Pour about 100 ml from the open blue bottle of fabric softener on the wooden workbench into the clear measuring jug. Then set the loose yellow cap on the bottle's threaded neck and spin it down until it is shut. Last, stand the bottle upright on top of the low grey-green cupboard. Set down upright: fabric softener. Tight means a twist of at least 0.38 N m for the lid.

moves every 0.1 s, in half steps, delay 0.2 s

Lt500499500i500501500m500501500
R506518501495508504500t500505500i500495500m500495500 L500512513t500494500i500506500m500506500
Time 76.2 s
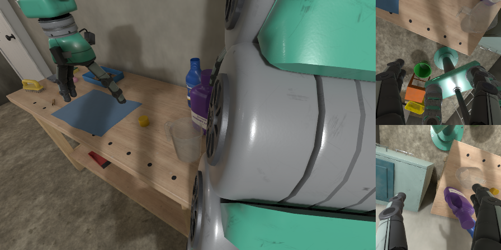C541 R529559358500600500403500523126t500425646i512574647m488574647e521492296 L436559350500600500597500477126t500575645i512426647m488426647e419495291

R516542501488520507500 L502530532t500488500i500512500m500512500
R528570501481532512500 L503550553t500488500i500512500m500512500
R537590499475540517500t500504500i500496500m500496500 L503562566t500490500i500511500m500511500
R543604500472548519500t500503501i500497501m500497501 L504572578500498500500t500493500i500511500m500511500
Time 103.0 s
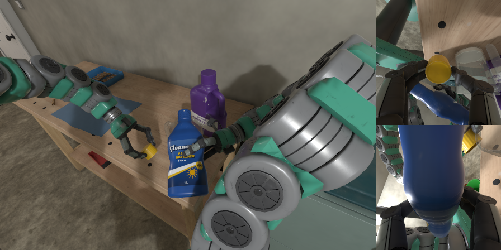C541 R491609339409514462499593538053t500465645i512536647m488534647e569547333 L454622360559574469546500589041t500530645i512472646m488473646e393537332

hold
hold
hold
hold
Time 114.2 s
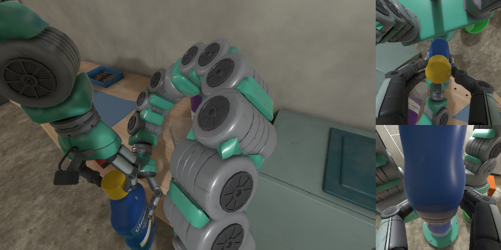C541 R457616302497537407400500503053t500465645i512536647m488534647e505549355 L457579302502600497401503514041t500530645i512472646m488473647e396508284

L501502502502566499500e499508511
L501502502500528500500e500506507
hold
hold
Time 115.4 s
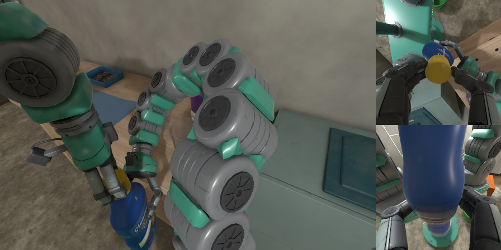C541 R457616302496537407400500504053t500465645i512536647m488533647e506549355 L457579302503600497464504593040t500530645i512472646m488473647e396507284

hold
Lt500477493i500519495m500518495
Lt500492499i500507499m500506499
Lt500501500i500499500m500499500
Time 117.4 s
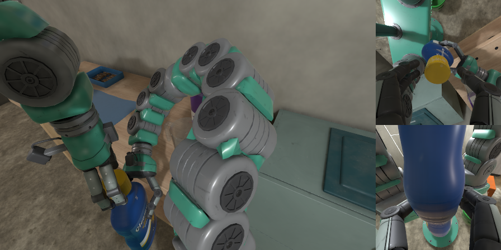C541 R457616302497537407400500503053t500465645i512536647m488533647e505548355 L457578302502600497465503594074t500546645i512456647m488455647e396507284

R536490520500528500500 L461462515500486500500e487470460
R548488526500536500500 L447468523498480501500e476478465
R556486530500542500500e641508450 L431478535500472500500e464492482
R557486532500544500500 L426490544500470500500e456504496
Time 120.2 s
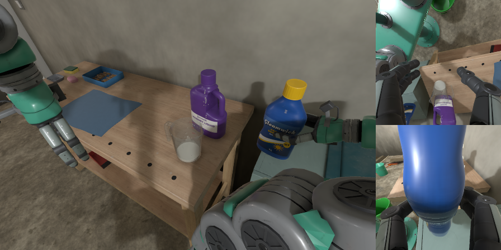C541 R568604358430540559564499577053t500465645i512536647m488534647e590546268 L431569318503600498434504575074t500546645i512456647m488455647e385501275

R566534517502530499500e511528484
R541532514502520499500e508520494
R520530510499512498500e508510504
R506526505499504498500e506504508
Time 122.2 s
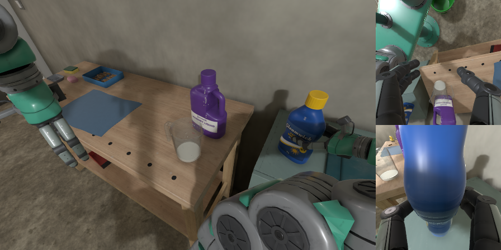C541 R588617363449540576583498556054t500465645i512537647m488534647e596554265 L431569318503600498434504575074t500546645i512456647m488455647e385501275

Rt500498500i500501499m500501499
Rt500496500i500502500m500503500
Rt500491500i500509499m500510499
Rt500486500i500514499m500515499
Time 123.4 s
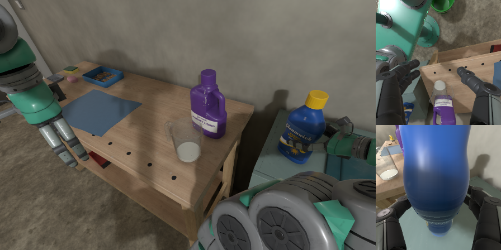C541 R587618363449541576583498556092t500445645i512554647m488554646e596555265 L431569318503600498434504575074t500546645i512456647m488455647e385501275

hold
hold
hold
hold
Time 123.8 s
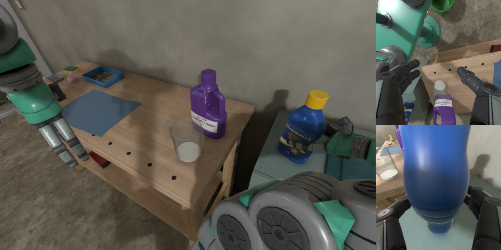C541 R587618363449541576583498556092t500445645i512554647m488554646e596555265 L431569318503600498434504575074t500546645i512456647m488455647e385501275

hold
hold
hold
hold
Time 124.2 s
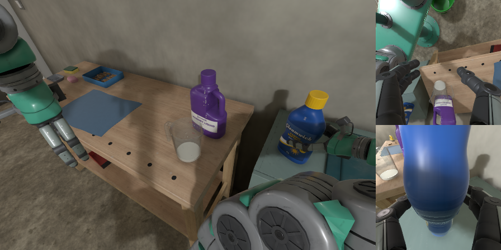C541 R587618363449541576583498556092t500445645i512554647m488554646e596555265 L431569318503600498434504575074t500546645i512456647m488455647e385501275

R506498491
R514494479
R523488465
R529484455
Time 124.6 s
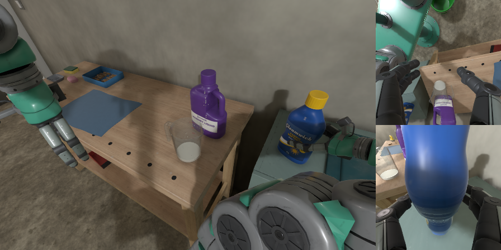C541 R588618362449541576583498556092t500445645i512554647m488554646e596554264 L431569318503600498434504575074t500546645i512456647m488455647e385501275

R533474447
R536464445
R534458446
R535458453
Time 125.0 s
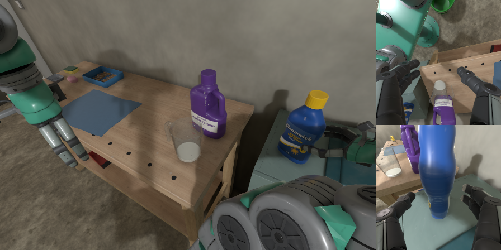C541 R594613352449541576583498556092t500445645i512554647m488554646e595552259 L431569318503600498434504575074t500546645i512456647m488455647e385501275

R523464465
R517474477
R509484486
hold
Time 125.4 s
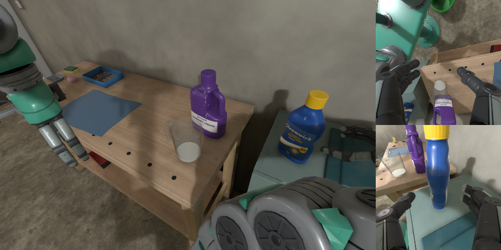C541 R601605343449541576583498556092t500445645i512554647m488554646e594548253 L431569318503600498434504575074t500546645i512456647m488455647e385501275

hold
hold
hold
hold
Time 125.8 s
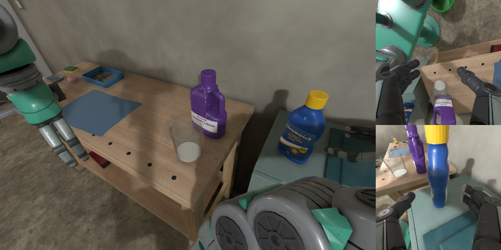C541 R601604342449541576583498556092t500445645i512554647m488554646e594547253 L431569318503600498434504575074t500546645i512456647m488455647e385501275

hold
hold
hold
hold
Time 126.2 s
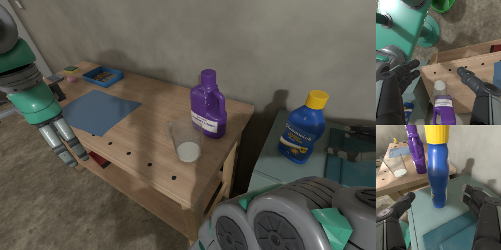C541 R601604342449541576583498556092t500445645i512554647m488554646e594547253 L431569318503600498434504575074t500546645i512456647m488455647e385501275

hold
hold
hold
hold
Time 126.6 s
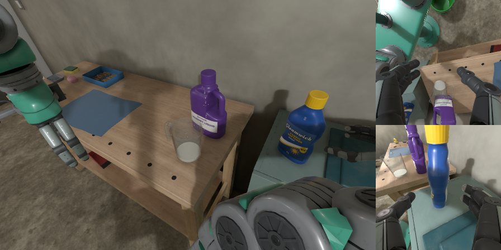C541 R601604342449541576583498556092t500445645i512554647m488554646e594547253 L431569318503600498434504575074t500546645i512456647m488455647e385501275

hold
hold
hold
hold
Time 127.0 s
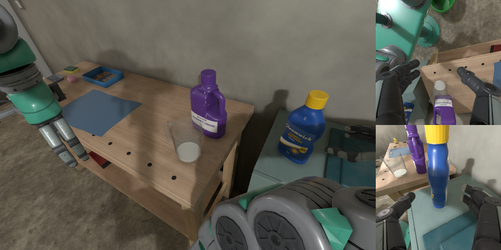C541 R601604342449541576583498556092t500445645i512554647m488554646e594547253 L431569318503600498434504575074t500546645i512456647m488455647e385501275

done
